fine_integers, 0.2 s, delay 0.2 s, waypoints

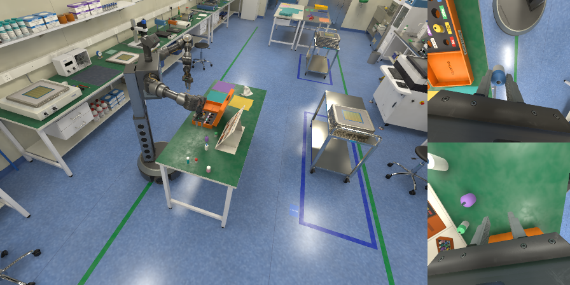R 449 -300 125, 0 0 -100, -88 48 0, 40. L 380 200 242, 0 0 -100, -70 71 0, 29. Base. Camera 287 -1807 1377, 15 71 -69, 99 -15 5
44930,-30028,12470,-16066,26941,-2,3957,38009,20010,24225,11973,-29045,44,2942,0,0,0

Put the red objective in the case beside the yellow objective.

43556,-38922,12470,-16030,26994,69,3957,38020,19990,24199,12091,-28968,-4,2588,54,-1,-4
